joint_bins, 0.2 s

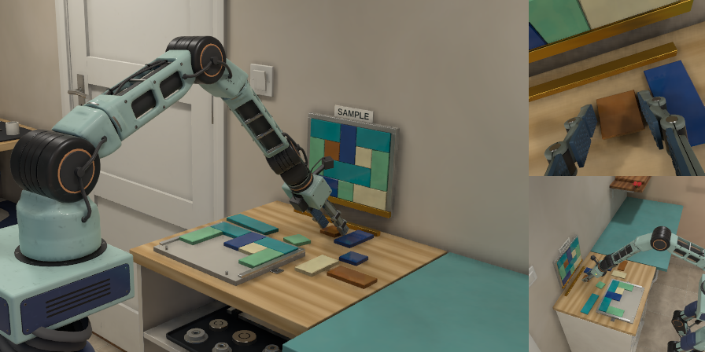R joints -4 62 -5 77 -46 1 -127, 806 2 27, 66 -4 -75, -7 -100 0, 54. Torso joints 377. Base. Camera -573 -982 640, 72 63 -28, 66 -75 2

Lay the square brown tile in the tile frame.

128 128 128 128 128 128 128 26 128 128 128 128
